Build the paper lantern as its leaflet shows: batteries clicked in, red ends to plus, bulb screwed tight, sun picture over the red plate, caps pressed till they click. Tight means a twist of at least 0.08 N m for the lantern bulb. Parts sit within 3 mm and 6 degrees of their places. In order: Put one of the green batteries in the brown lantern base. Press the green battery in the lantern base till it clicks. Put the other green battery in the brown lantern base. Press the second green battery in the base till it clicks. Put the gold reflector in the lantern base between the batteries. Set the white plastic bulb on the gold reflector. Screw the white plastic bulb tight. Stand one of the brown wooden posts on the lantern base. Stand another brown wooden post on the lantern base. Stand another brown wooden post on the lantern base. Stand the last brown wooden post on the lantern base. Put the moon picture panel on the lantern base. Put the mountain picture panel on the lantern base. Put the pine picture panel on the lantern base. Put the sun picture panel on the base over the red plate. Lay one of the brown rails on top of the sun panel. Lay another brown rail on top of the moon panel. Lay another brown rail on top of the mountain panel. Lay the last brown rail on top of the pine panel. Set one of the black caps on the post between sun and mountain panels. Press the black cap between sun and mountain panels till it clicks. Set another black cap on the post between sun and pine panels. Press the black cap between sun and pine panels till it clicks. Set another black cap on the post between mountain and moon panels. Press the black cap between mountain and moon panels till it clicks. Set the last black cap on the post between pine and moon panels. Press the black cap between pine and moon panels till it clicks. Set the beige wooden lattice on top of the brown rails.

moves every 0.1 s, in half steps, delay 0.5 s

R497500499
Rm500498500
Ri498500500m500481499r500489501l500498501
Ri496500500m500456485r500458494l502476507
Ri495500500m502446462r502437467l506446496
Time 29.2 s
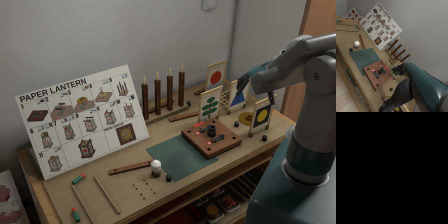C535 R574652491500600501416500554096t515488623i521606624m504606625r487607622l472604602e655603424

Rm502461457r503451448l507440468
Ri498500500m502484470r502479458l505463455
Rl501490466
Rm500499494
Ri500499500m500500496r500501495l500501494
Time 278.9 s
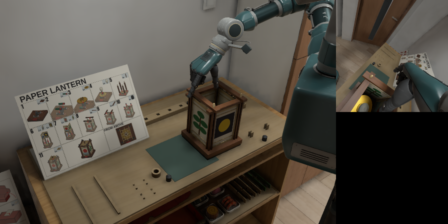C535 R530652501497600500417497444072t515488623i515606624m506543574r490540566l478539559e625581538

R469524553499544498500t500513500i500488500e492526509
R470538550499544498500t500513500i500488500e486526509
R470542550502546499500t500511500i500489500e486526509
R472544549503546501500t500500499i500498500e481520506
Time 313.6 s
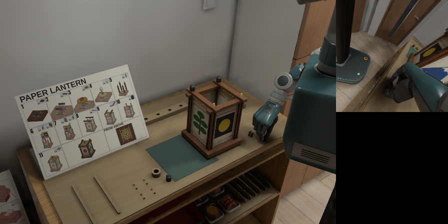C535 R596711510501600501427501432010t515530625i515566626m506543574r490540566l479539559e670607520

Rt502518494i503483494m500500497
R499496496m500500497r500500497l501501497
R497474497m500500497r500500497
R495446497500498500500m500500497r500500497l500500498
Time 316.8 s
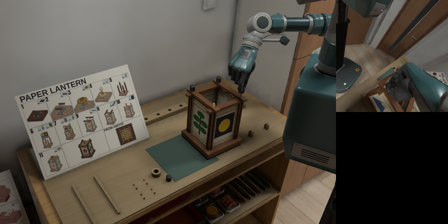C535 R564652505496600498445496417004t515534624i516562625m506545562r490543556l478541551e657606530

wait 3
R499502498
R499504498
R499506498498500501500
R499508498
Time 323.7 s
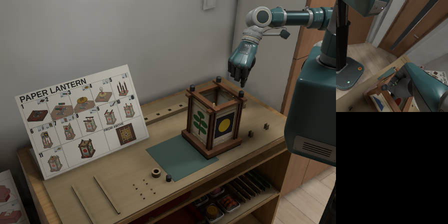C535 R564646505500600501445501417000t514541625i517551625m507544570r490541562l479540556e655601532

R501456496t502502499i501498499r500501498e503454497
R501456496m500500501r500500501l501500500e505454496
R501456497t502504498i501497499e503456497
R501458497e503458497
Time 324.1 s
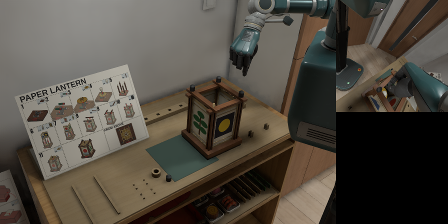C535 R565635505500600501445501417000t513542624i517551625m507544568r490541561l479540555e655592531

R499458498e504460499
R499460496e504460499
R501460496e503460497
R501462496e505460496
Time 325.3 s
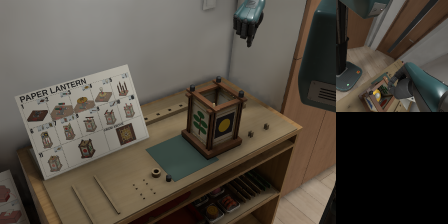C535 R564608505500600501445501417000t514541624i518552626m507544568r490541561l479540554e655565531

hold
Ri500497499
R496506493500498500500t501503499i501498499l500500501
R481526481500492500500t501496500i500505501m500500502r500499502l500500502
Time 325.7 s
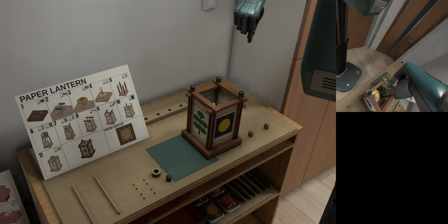C535 R564606505500600501445501417000t514540624i518551625m507544568r490541561l479540554e655559532

R464550470500486500500t501486500i499516501m500499505r500498503l500499504
R448574458500482500500t500481500i498521500m500500505r500499505l500499504
R439588451501480502500t500485500m500500504r500500502
R436592448501478502500t500493500i498507499r500500502
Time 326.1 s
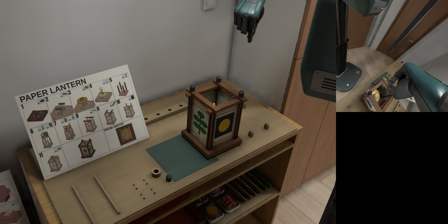C535 R564605505500600501445501417000t514540624i518551625m507544568r490541561l479540554e655559531

R438592447501476502500i499501500r500500501e394542523
R438592447500476500500e389544514
R438590449501478502500
R438592447501478502500
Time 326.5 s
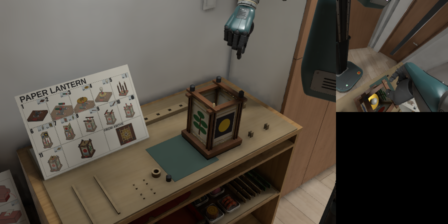C535 R556618498500600500454501411016t514525624i517569626m507544573r490540565l479539559e644562537

R438592447501478502500t501501501i500499500
R438592447501478502500
R438592449501478502500e401556464
R438592449501476502500t500501500e404556454
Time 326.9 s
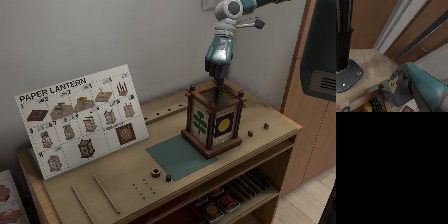C535 R541639488501600500471501404022t514521624i515572626m507544574r490540566l479539559e620572543

R437592450501476502500e407558445
R438592447501478502500e413560434
R438592447501478502500e417558422
R437590450501478502500e421558410
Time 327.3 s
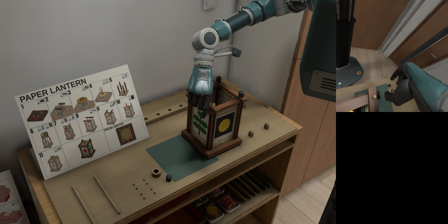C535 R527659477500600500487500401021t515522625i516571626m507544574r490540566l479539559e597585539

R440588453501478502500e427554402
R450580458501482502500e438544403
R464568470501486502500
R482554485503492501500
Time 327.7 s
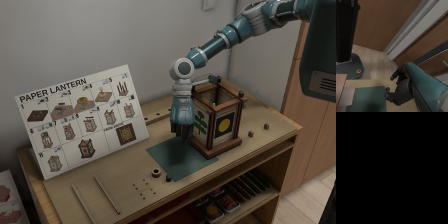C535 R513680466500600500505500400020t515523625i516571626m507544574r490540566l479539559e576598527

R497538497
R503518501
R502504499
hold
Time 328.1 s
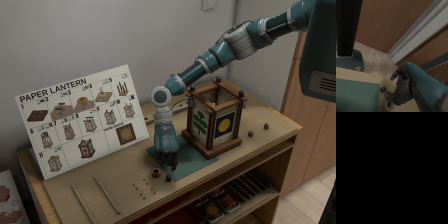C535 R501699457500600500520500402020t515523625i516571626m507544574r490540566l479539559e560609506

hold
hold
hold
hold
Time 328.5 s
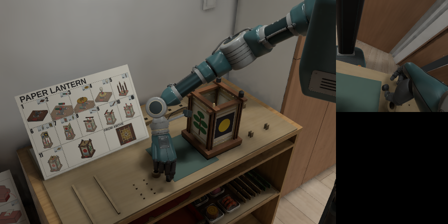C535 R500706456500600501523501403020t515523625i516571626m507544574r490540566l479539559e557614497

hold
R502514499
R502528499502500499500
R501530497
R501524497
hold
R501502497
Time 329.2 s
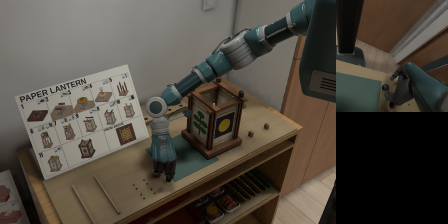C535 R500706457500600501523501403020t515523625i516571626m507544574r490540566l479539559e557614497

R501500497
hold
Rt500503500i500496500
Rt500505500i500494500
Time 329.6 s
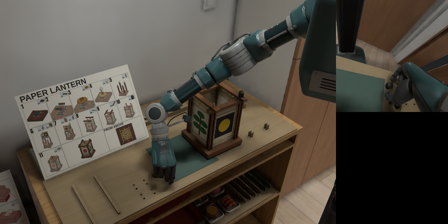C535 R500712457500600502523502403020t515523625i516571626m507544574r490540566l479539559e556616492

Rt500505500i500494500
Rt500505500i500494500
Rt500505500i500494500
Rt500505500i500494500
Rt500505500i501493500
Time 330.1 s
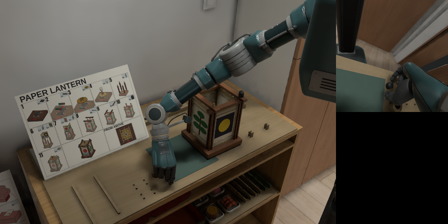C535 R500712457500600502523502403017t515524625i516569626m507544574r490540566l479539559e556616491

Rt500504499i501495498
Rt501510497i502489496m500500497r500501498l500500498
Rt501517494i502484493r500500497l501500497
R501494497t501518494i502483494m500500497
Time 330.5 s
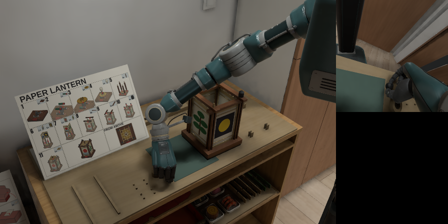C535 R500712457500600502523502403008t515530625i516562626m507544574r490540566l479539559e556616491

R504474499500502500500t501518494i503482494m500500497r500500497l501501497
R505448503500506500500m500500497r500500497e510476556
R515422512500514500500t502517494i503482493m500500497l500500498e527460586
R525404519500524500500m500500497r500500497l500500498e543452602
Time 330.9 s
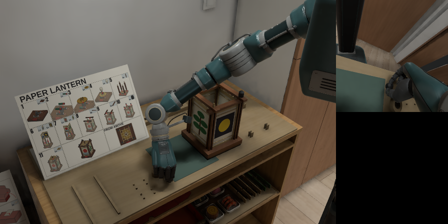C535 R500712457500600502523502403005t515531625i516560626m507544573r490540565l479539558e556616491

R530394521498530501500e553448600
R532392521497530499500m500500497r499501497l500501498e553446588
R533392523497530499500e556442578
R536396526498532501500m500500497l500501498
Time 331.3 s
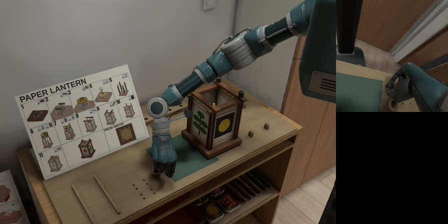C535 R501704457500600502519502402005t515532624i516560626m507544569r491540561l479540555e557614498

R546402535498534501500r500501499
R556410542499534498500
R565422550499532498500
R570434557498530501500m500501499r500501499l500501500e608446546
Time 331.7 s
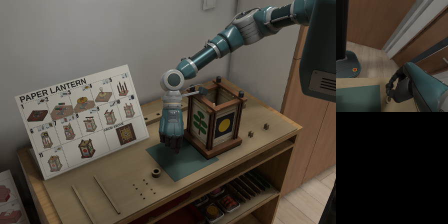C535 R507682463500600501498501400005t515532624i516559626m507544566r490541558l479541552e568602519

R573442560498530501500
R572448556499530498500
R562460547499526498500
R546474535500520500500
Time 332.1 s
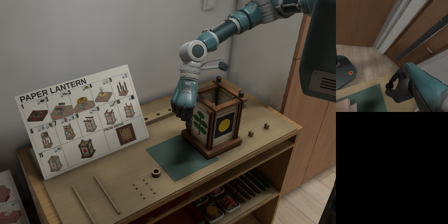C535 R518661471499600501473500404005t515532624i516559626m507544563r490541557l478541551e585590534

R523502518
R508524504
R499522498
hold
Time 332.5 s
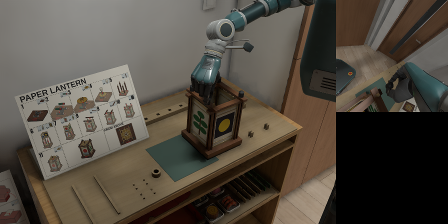C535 R533649484499600500452499412005t515532624i516559626m507545563r490542556l478542551e609579542

hold
hold
hold
R503506497499500503500
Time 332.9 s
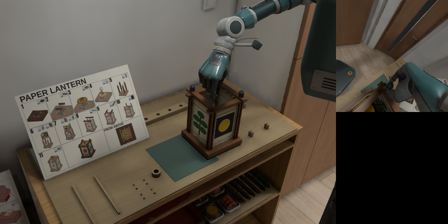C535 R538650488499600500446499416005t515532624i516559626m507545563r490542556l478542551e619576542

R503510497495502504500
R503508497
R501502497499500503500
hold
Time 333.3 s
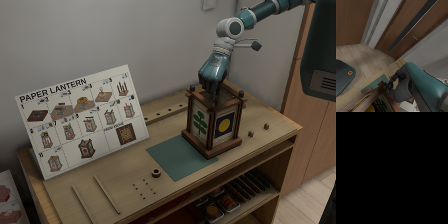C535 R538650488499600500446499416005t515532624i516559626m507545563r490542556l478542551e619576542

R501498496
hold
R501502496
R501506496
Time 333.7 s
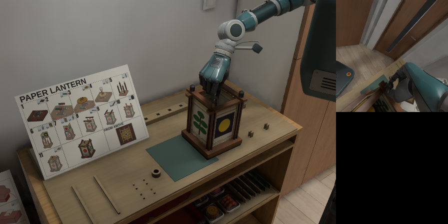C535 R538652488497600498446496416005t515532624i516559626m507545563r490542556l478542551e620577542

R501508496
R501508496
R501508496
R501508497
R501508497
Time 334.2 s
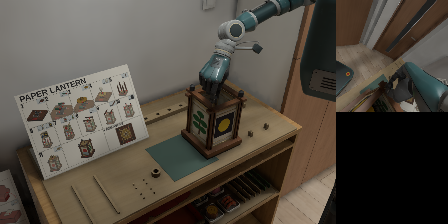C535 R538652488496600498446496416005t515532624i516559626m507545563r490542556l478542551e620577542

R501508496
hold
hold
hold
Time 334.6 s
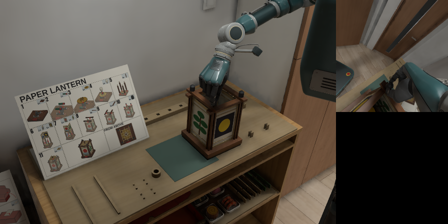C535 R538654488496600498446496416005t515532624i516559626m507545563r490542556l478542551e620578542

Rt503518495r500501500
hold
hold
hold
R503500495t501514496i502487496
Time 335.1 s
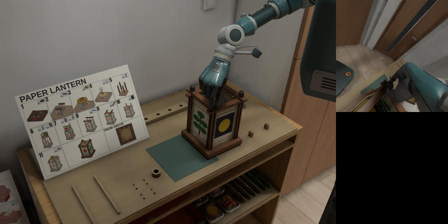C535 R538656488496600498446496416005t515532624i516559626m507545563r490542556l478542551e619579541

Rt501505499i501496499
Rt500499500i500501500
Rt500499500
Rt500498500i500501500
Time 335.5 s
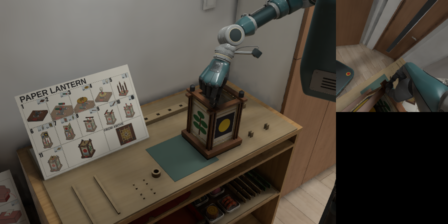C535 R538656488496600498446496416005t516532625i516559626m507545563r490543556l478542551e619579541

Rt500498500i500502500
Rt500495499i499506499m500500502r500499501l500499501
Rr500500503l500500503
Rt499498500m500499507r500499504l500499504
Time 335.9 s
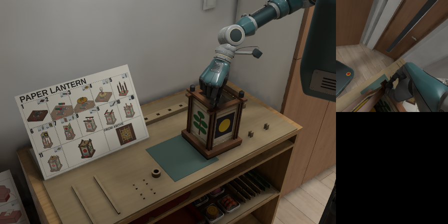C535 R538656487496600498446496416008t516530625i516561626m507545563r490543556l478542551e619579541

Rm500497506l501498506
R499496498m499499506r500497504
R499484498t500501500m499500505r500498504l500500502
R501474497501500497500r500498503l500500502
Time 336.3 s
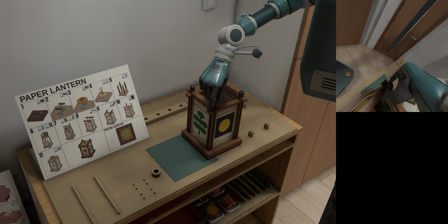C535 R538656487496600498446496416013t516527624i515565625m507545564r490542557l478542552e619579541

R501472496504500494500r500500502
R499478496506500494500r500500502
R501488496505500496500l501499501
Rr500501501
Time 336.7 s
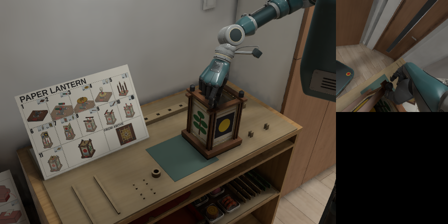C535 R538655488496600498446496416015t515526625i515568625m506543571r490540562l479540558e619579541

hold
hold
Rt500503500i500498500
Rt500506500i500496500
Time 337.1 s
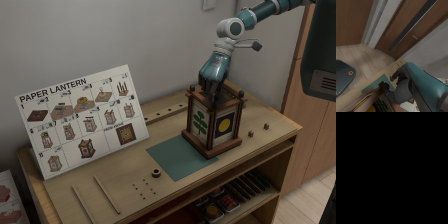C535 R538650488500600500446500416015t515526625i515568625m506543573r490540565l478540559e619577542

hold
Rt500505500i501496500
Rt500505500i501496500
Rt500505500i500496500
Rt500505500i500496500
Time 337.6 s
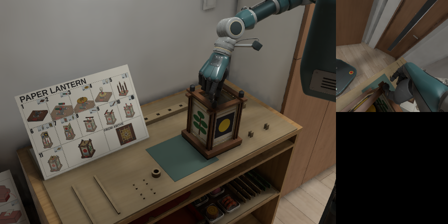C535 R538650488500600501446501416013t515528625i515567625m506543573r490540566l479539560e619577542

Rt500505500i500496500m500500501
Rt500505500i501496500
Rt500505500i501496500
Ri500495500
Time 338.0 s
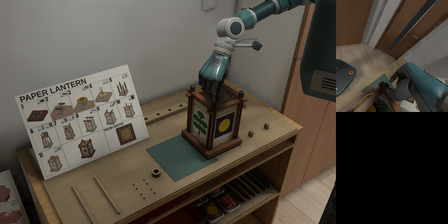C535 R538650488500600501446501416003t515534625i516562625m506543574r490540566l479539560e619577542

R501504497i500496500
R501508497i500495500
R501510496t500505498i501495498m500500499l500500499
R499510496t501515495i502486495m500500497r500500498l500500498
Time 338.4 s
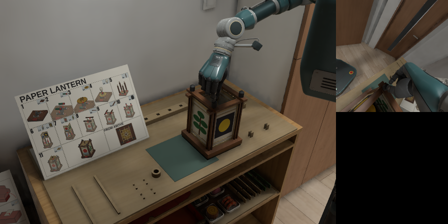C535 R538650488500600501446501416000t515540625i516557625m506543574r490540566l479539560e619577542

R501512497t501515494i502486494r500500497l500500497e496496501
R501514497t503524489i505477489m500500497e498500501
R501518497t504528486i506472485m500500497r500500497l501500497e497506499
R503522497t503526489i505476488m500500497r500500497
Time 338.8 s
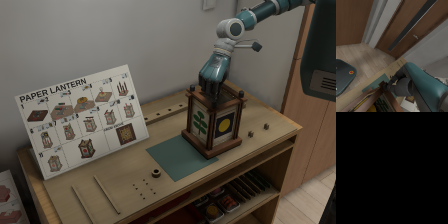C535 R539651488500600501446501416000t515542625i516554626m506543574r490540566l479539560e619577542

R499500498500500500500t502520493i503481492m500500497l501501498
R502500499t502514495i503487495m500500497r499501498l500501498
Rt501510496i501489496m500501498
Rt501511495i499487495
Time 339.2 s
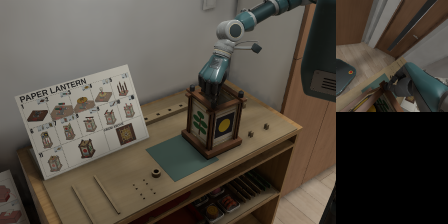C535 R538652488499600501446500416000t515544624i516553626m506543571r491540563l479539557e618577542

Rm500500501
R503502495t502513495i502485494
Rt503515494
Ri503484493r500501500
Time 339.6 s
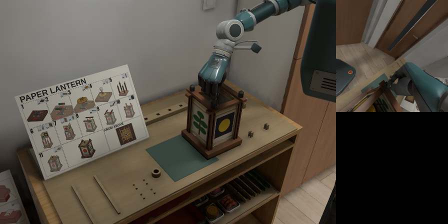C535 R538652488499600501446500416000t515545624i519554626m506543567r490541560l479540554e618577542

R506488504501500497500t502510496i502489495r500500501l500500501
R509470514t502496499i500502498m500500502r500500502l500500502
R512468547500506500500t501483500i499514500m500500505l501498503
R512484587501514502500t501481500i499517500m500500505r500500502l501498503
R510498611500522500500m500499504r500500502l500499503
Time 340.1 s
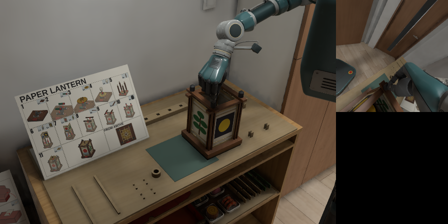C535 R538652488499600501446500416000t514544624i516553626m506544567r490541559l479540554e618577542

R502502618500528500500m500500502r500500502
R496502620500532500500r500500502
R493502618502534499500r500500502l500501501
R493504618502534499500r500500502
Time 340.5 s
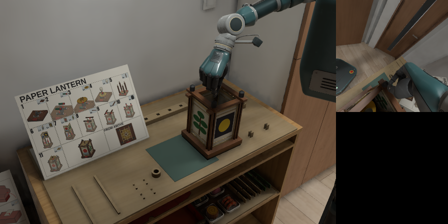C535 R539647493500600501445501417000t515539624i516557624m506544570r490541561l479539556e622574542

R493504618500534500500
R500510618500532500500r500499501e494496502
R507520616502530499500
R520538603502526499500
